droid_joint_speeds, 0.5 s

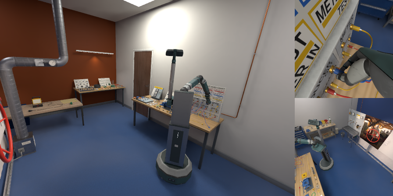R joints 42 52 87 20 94, 564 -415 1062, 65 22 -73, -42 -70 -58, 1, tips 16 37 124, 15 61 126, 7 45 62. Torso joints 855. Base. Camera -1689 20 1711, 92 27 -28, 29 -95 5

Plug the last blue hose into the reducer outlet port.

[0.01, -0.05, 0.12, -0.08, -0.01, 0.92, -0.002, -0.027, 0.007, -0.003, 0.027, 0.007, 0.000, 0.000, 0.002, 0.000, 0.000, 0.000, 0.000]
